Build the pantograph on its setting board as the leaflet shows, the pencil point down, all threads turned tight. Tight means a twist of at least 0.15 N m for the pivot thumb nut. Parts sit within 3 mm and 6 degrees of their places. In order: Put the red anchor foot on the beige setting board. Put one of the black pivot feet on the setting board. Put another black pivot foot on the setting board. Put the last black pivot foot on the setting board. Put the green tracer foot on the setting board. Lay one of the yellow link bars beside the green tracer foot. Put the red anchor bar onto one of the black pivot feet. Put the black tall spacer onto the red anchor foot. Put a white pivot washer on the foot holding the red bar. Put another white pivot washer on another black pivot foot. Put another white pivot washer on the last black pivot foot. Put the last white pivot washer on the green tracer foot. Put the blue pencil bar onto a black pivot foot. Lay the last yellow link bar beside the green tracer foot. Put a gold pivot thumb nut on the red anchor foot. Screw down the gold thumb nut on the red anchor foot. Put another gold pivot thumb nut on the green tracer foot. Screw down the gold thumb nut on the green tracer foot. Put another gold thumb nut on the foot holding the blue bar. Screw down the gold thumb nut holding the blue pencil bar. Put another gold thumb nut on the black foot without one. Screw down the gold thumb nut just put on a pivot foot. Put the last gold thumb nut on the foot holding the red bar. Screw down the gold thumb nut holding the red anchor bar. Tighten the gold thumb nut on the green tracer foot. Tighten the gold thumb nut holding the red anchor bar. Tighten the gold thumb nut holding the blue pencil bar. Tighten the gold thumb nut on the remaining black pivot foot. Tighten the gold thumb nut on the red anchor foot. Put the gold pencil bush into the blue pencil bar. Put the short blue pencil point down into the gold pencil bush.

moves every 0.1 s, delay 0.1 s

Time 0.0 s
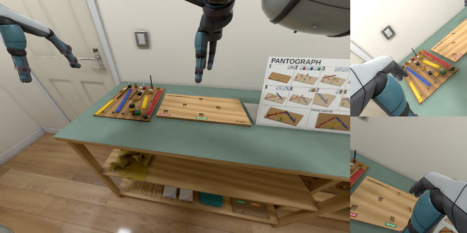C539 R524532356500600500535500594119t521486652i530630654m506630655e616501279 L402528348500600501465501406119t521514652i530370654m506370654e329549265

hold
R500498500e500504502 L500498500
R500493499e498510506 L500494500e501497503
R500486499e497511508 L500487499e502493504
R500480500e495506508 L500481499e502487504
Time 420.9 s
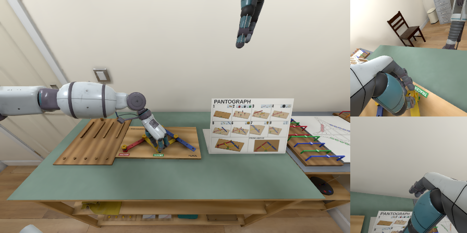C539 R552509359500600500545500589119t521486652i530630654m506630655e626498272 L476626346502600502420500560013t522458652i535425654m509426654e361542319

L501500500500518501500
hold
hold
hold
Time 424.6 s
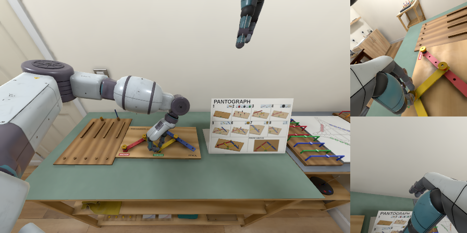C539 R552509359500600500545500589119t521486652i530630654m506630655e626498273 L477625345502600499581499559004t524451650i534423655m508430652e399538344

Li500499500
L499504502500499500500t500508502i500495500m500493501
L499503503t499516503i499492500m501486502
L499503503500500500500t498521504i499493499m501483502
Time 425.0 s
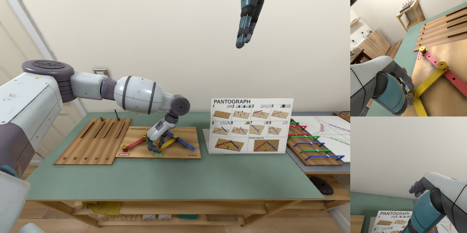C539 R552509359500600500545500589119t521486652i530630654m506630655e626498273 L477625345501600499581499559011t523452649i534418655m508423653e398538344

Lt499525504i500497499m501491501
Li500501500m500499501
Lt500501500
Lt500494500m500502500
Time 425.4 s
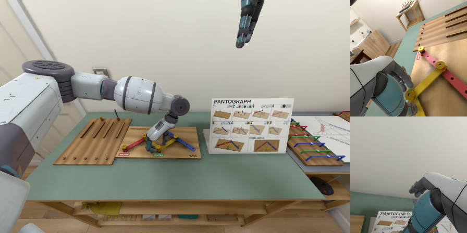C539 R552509359500600500545500589119t521486652i530630654m506630655e626498272 L477626346502600499581499558039t521475653i534416655m509416655e399538344

L500500500t500493500
hold
L500500501500494500500t500498500i500502500m500502500
L500500501500485501500i500501500m500501500
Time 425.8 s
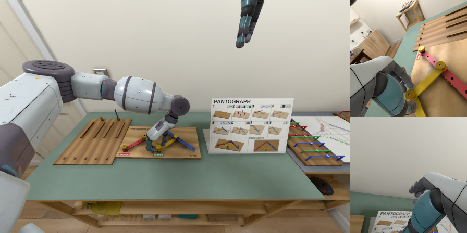C539 R552509359500600500545500589119t521486652i530630654m506630655e626498272 L477626346502600499580499560031t522468653i533417655m509417654e399538344

L500500501499473501500t500494499i500503499m500503499e490502496
L500500501499462501500t500498500i500501500m500501500
L499500502499455501500t500496499i500502499m500502499e476504489
L499501501499453500500t500501501i500499501m500499501
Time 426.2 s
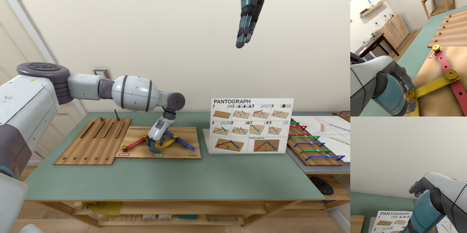C539 R552509359500600500545500589119t521486652i530630654m506630655e626498272 L477626346500600499544501590026t522465653i533419654m509419654e393540341

L498502501499457500500t500501500e469503484
L499502500499465500500
L500501500499476500500
hold
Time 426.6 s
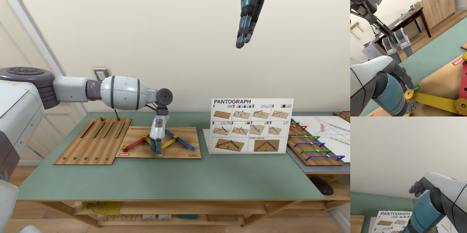C539 R552509359500600500545500589119t521486652i530630654m506630655e626498272 L477627346500600498496502600028t522466653i534418655m509418655e384541336

hold
L500500500500500499500
hold
Lt500499501i500503500m500502500
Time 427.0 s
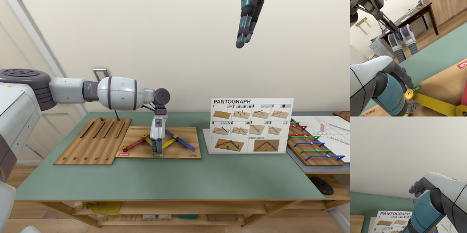C539 R552509359500600500545500589119t521486652i530630654m506630655e626498272 L477627346501600498493502600028t522466653i534418655m509418655e382542336

Lt500496501i500507500m500506500
L500500499500501500500t500495500
Lt500494500m500506500
L500500500500502500500t500494499i500501499m500500499
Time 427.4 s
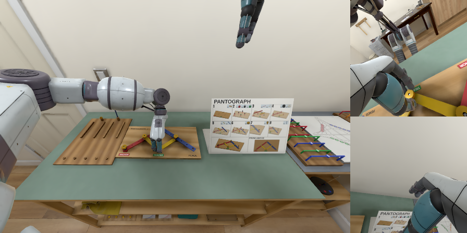C539 R552509359500600500545500589119t521486652i530630654m506630655e626498272 L477627346501600498494502600019t522462654i534423656m509423655e382542336

Lt500494498i499505498m500503498
L500500501500503500500t501485495i499510497m499507497
L500501500500510500500t502477492i498515495m499512495
L500501500500518499500t502475491i498516495m499513495e514497508
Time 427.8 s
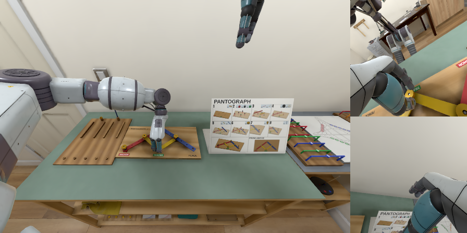C539 R552509359500600500545500589119t521486652i530630654m506630655e626498272 L477627346501600497500502600016t522460653i534423655m509424654e384542337

L500501499501523499500
L500501500501524500500m500510496
L500501499501524500500
L500501499501524500500e518497509
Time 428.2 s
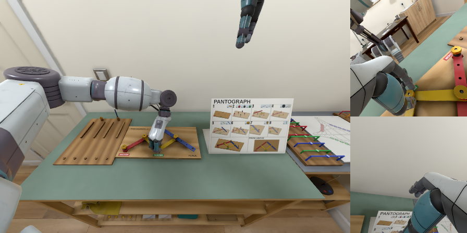C539 R552509359500600500545500589119t521486652i530630654m506630655e626498272 L477627346501600498532501595013t524459653i535424655m509427653e390541340

L500501499501523500500
L500501499501523500500
L499501500500524500500t496477492m500506497
L499501500500524500500e511496505
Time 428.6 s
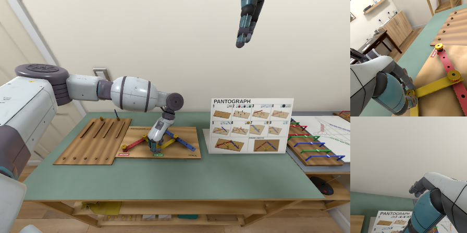C539 R552509359500600500545500589119t521486652i530630654m506630655e626498272 L477627345502600498560500580012t528458652i535424655m508429653e395540343

L499501500501524500500t493477492m500504498
L499501500501523500500
L499501500500515500500t492478492
L499501500500507500500
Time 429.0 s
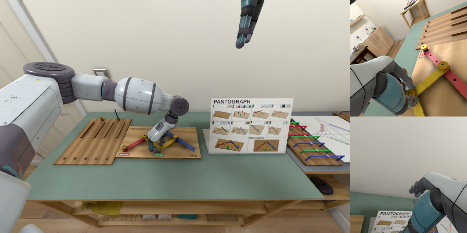C539 R552509359500600500545500589119t521486652i530630654m506630655e626498273 L477627345501600499580500560011t528458653i535424655m508430652e399539344

Lt491478492
hold
Lt490478492m501503499
Lt494489496i498508497m500501499
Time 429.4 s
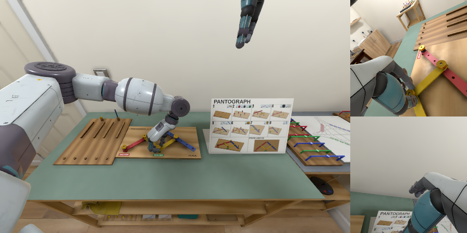C539 R552509359500600500545500589119t521486652i530630654m506630655e626498272 L477627345501600499581500559012t528459653i535424655m508430652e399539344

L499501501500500500500t501500500i500501500m499500500
Lt501500500i500499500m500499500
L499500501t500501500
Li500499500m501498500
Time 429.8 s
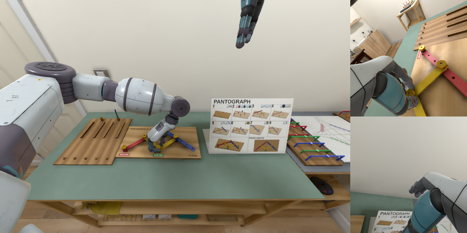C539 R552509359500600500545500589119t521486652i530630654m506630655e626498272 L477627345501600499581500559016t529461653i535422655m508429652e399539344

Lt499501500i500499500m500498500
L499495501500499499500t499504500i500495500m500493501e498494499
L499484501500498499500t495508500i499493499m501487501
L498475503500492500500t494508500i499495500m501486502
L495474504500482501500t495503500i499498500m501492501
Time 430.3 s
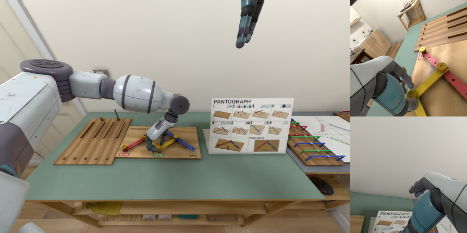C539 R552509359500600500545500589119t521486652i530630654m506630655e626498272 L477622345502600499579499562031t525468653i534416655m509417653e397536343

L493479506500472501500t497500500m500499501e483493492
L491486507499465501500m500502500e477496489
L490493508499462501500e474500487
L490497509499461501500e471503485
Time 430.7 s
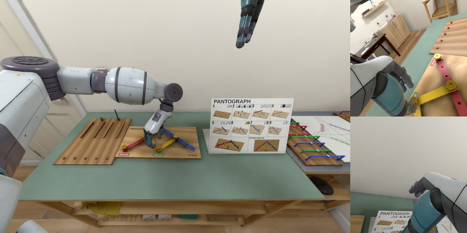C539 R552509359500600500545500589119t521486652i530630654m506630655e626498272 L474615348500600499544501590032t522468653i534416655m509416654e389535339

L490500509499461501500e469504483
L490500508499460500500e468504481
L490499509500460500500e466503478
L490500508500460500500e465504476
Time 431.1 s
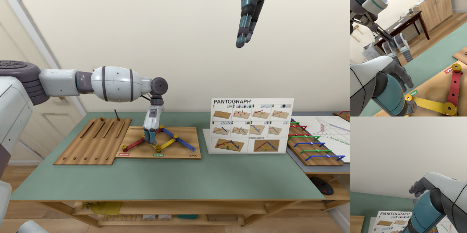C539 R552509359500600500545500589119t521486652i530630654m506630655e626498272 L470615351500600498491502600032t522468653i534416655m509416654e377536332

L490500509500461500500e465503474
L489502508499461500500e466504473
L490500508500460500500e465503470
L490500508500460501500e466503469
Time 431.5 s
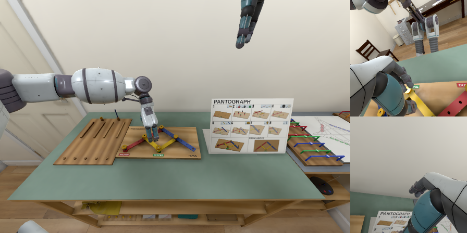C539 R552509359500600500545500589119t521486652i530630654m506630655e626498272 L466616355500600497440502580032t522468653i534416655m509416654e364537322

L490500508500460500500e468503468
L490500509500460500500
L490501508501460500500
L490501507501460501500
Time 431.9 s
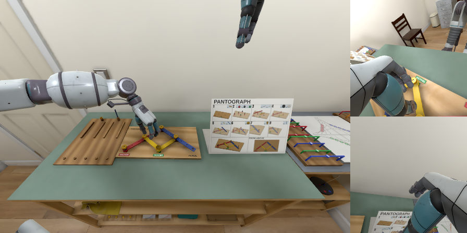C539 R552509359500600500545500589119t521486652i530630654m506630655e626498272 L462616359500600497407501537032t522468653i534416655m509416654e352539310

L490500508501461500500
L490500508501461500500
L490501508501462500500
L491502507501464501500
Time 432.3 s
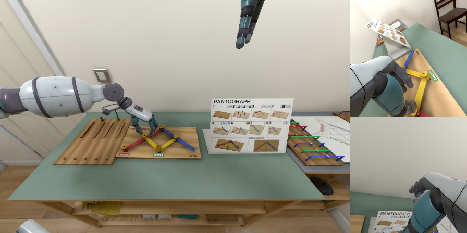C539 R552509359500600500545500589119t521486652i530630654m506630655e626498272 L458616362500600496401500484032t522468653i534416655m509416654e343540297

L492504507501467501500
L493506506501470501500
L494510505501474500500
L496515504501481500500
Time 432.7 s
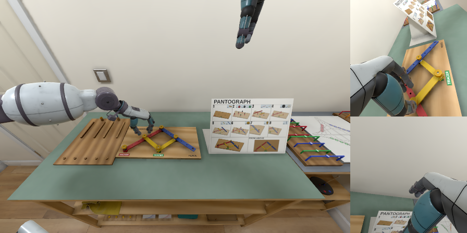C539 R552509359500600500545500589119t521486652i530630654m506630655e626498272 L455618364501600496417499445032t522468653i534416655m509416654e340541291

L497516502501488501500
L499509501501495501500
L500503500
hold
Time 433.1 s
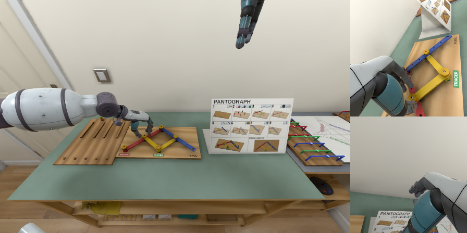C539 R552509359500600500545500589119t521486652i530630654m506630655e626498272 L454622365501600497423499436032t522468653i534416655m509416654e339542291

hold
hold
L498505499503500501500t499499500i500503499m500501500
L497509499505500501500
L497511498t500494499i500504499m500503499
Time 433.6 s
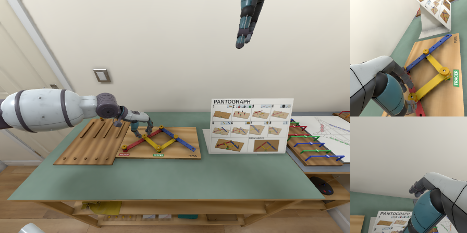C539 R552509359500600500545500589119t521486652i530630654m506630655e626498272 L453624365500600501423500436030t521467653i534418654m509417654e339542290

L499509499502500500500t500501500i500499500m500499500
L500507500t500496499i500501500m500502500
Lt500501501i500499501m500500501
Lt500498500i500501500m500501500
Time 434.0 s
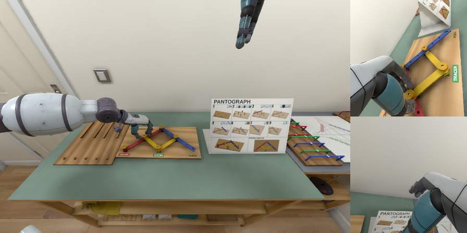C539 R552509359500600500545500589119t521486652i530630654m506630655e626498272 L453626365500600502423501436026t521464653i534419654m509418654e339543290

Lt501494499i499503499m500503499
Lt500501500i500499500m501500500
Lt500499500i500503500m500503500
L500499499500501500500t499499501m500503501
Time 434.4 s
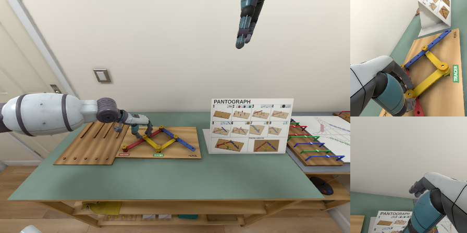C539 R552509359500600500545500589119t521486652i530630654m506630655e626498272 L453626365500600502423501436024t522463653i534419654m509419654e339543290

Li500504500m500504500
L500499500500502500500t500497500i500499500m500505500
Lt500496500m500499500
Lt500498500m500499500
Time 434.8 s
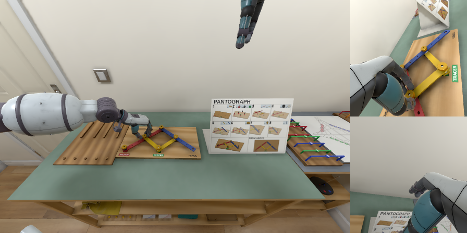C539 R552509359500600500545500589119t521486652i530630654m506630655e626498272 L453626365500600502422501438019t521461653i534421654m509423655e339543290

L500500499500506500500t501494498i500504499m500503498
L500501500500516500500t501489497i499507499m500507498
L500501501500524501500t501490497e504496509
L500501501500527501500t501488497i499506499m499507498
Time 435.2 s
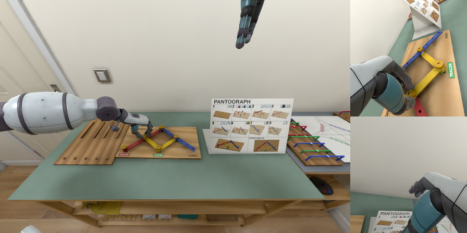C539 R552509359500600500545500589119t521486652i530630654m506630655e626498272 L453626365500600503412501453015t522459653i534423654m509423654e340542291

L500501501499527500500t501486495i499507498m499507497
L501502501499527500500t501483494i499508497m499508496
L501501501499527500500t501481493i499509497m500509496
L501501501500527501500t501478492i499510497m500509496
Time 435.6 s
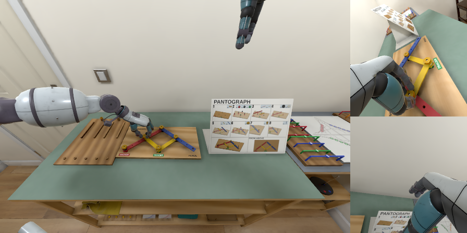C539 R552509359500600500545500589119t521486652i530630654m506630655e626498272 L453626365500600503401501488014t523458652i534424654m508425654e343542297

L501501501499527501500t501477492i498510497m500509496e514496522
L501501501499527501500
L501501501499527501500
L502501501500527501500
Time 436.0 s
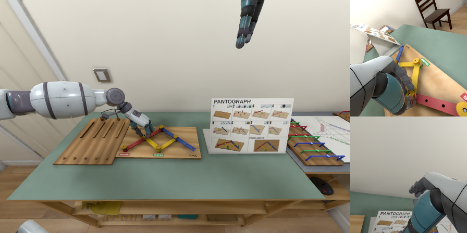C539 R552509359500600500545500589119t521486652i530630654m506630655e626498272 L453626365500600502403500525013t523458652i533423654m508425653e348540305

L502501500500521501500
L502501500499512501500
hold
hold
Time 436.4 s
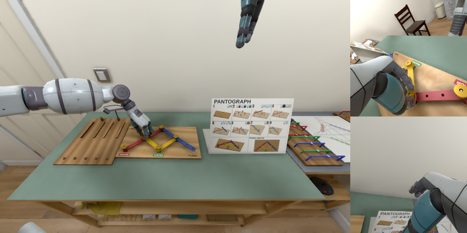C539 R552509359500600500545500589119t521486652i530630654m506630655e626498272 L453626365500600502410499543013t523458653i533423654m508425653e352540309

L501501500500510500500t499478492m500508497e508498509
L501502500501521500500
L501502500500527500500
L502502500500528501500e521498523
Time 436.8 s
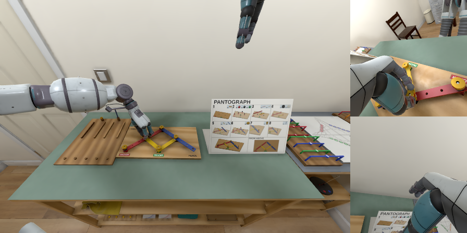C539 R552510359500600500545500589119t521486652i530630654m506630655e627498273 L454627366501600503422499562013t523458652i533423654m509425654e356541314

L502502500500528501500
L502502500500528501500
L501502500500527501500
L501502499500528502500t497478492e523497520
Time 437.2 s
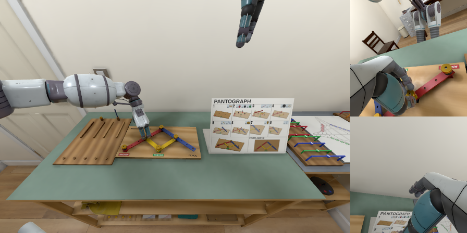C539 R552509359500600500545500589119t521486652i530630654m506630655e626498272 L454626366502600502450499587013t524458652i533423654m509426654e364539322

L502502499500528502500
L502502500500528501500
L501503499500528501500e520498516
L501503499500526501500
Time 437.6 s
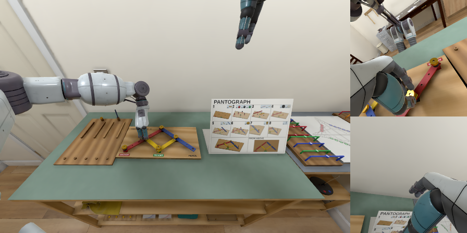C539 R552510359500600500545500589119t521486652i530630654m506630655e626498272 L454626366503600502485498599013t524457652i533423654m508426654e371539328

L501503499500518502500
Lt494479492i499512496
hold
hold
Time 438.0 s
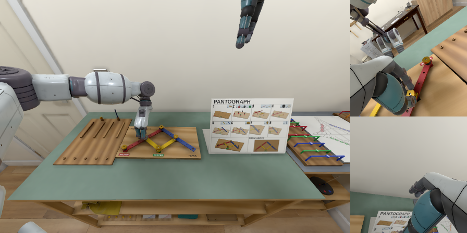C539 R552509359500600500545500589119t521486652i530630654m506630655e626498272 L454626366502600502501498600013t525457652i534423654m508427653e374538330

L500503499500509501500
L500503499500518501500
L500503499499524501500t492480493m500505498e513497509
L500503499499525501500t491481493i498511496
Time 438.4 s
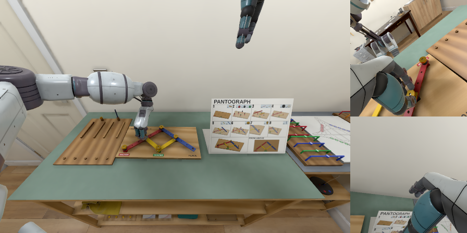C539 R552509359500600500545500589119t521486652i530630654m506630655e626498272 L455626366502600501519498598013t525457652i534423654m508427653e377538333

L500503499500525501500
L500503498500523501500
L500503498500516501500t492485494i498511496m501503498
L499504500t506492498i498508498m500502499
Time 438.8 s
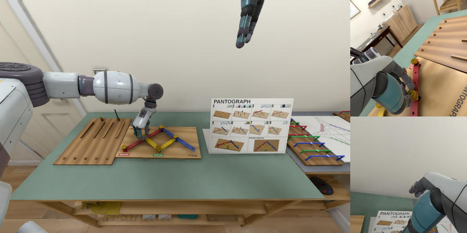C539 R552509359500600500545500589119t521486652i530630654m506630655e626498273 L455626365503600501546498589001t515448649i534423654m508430652e381537335

Lt507499501i499506499
Lt506503502i499504500m500498501
Lt505506503i500503500m500497502
Lt502503501i500501500m500498501
